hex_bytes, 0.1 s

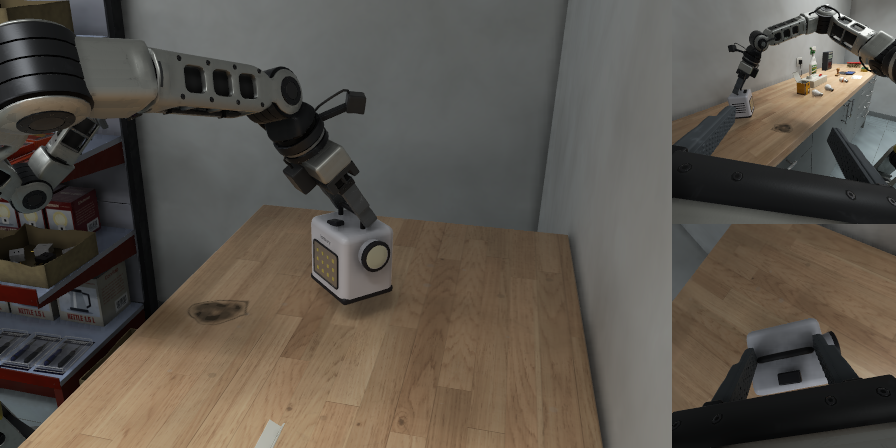R 23 336 848, 49 82 29, 50 0 -87, 67. L -359 261 1140, 46 7 -88, -85 30 -43, 110. Camera 1410, 0 39 92, 100 0 0

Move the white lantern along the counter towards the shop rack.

8246DC8188677FC76C7BC800800800800800800000
